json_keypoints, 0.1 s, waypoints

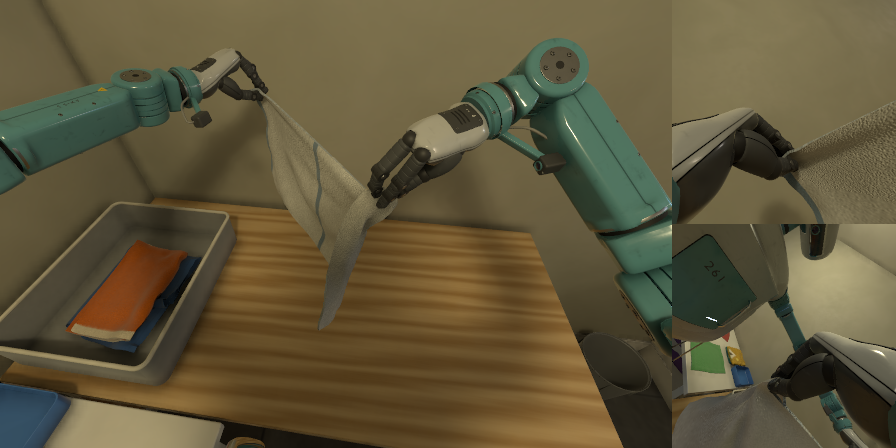R 396 -25 524, -9 56 -82, -58 64 50, 0, tips 16 39 125, 22 51 126, 5 49 125. L 709 229 523, 60 -45 -66, -62 27 -74, 0, tips 15 -36 125, 22 -51 126, 5 -48 125. Base. Head 6 46. Camera 103 8 769, 69 7 -72, 10 -99 0
{"right": {"points": [407.0, -92.5, 622.7, 402.1, -31.8, 518.8, 390.4, -18.9, 528.8], "thumb": [15.7, 38.8, 125.2], "index": [22.0, 50.9, 125.9], "middle": [4.9, 49.3, 125.0]}, "left": {"points": [636.9, 283.3, 603.0, 702.4, 232.2, 515.8, 714.8, 226.8, 530.6], "thumb": [15.2, -36.5, 125.1], "index": [22.4, -51.0, 125.9], "middle": [5.1, -48.0, 125.2]}, "base": [0.0, 0.0, 0.000], "head": [0.101, 0.800]}

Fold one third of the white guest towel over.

{"right": {"points": [406.2, -92.9, 622.6, 401.0, -32.8, 518.4, 389.3, -19.9, 528.3], "thumb": [19.1, 70.8, 110.5], "index": [19.0, 29.9, 116.2], "middle": [5.0, 40.6, 120.0]}, "left": {"points": [638.7, 279.2, 601.3, 703.6, 228.3, 513.6, 716.1, 222.9, 528.2], "thumb": [19.2, -68.7, 110.3], "index": [18.2, -29.1, 115.1], "middle": [5.3, -37.9, 119.2]}, "head": [0.085, 0.794]}
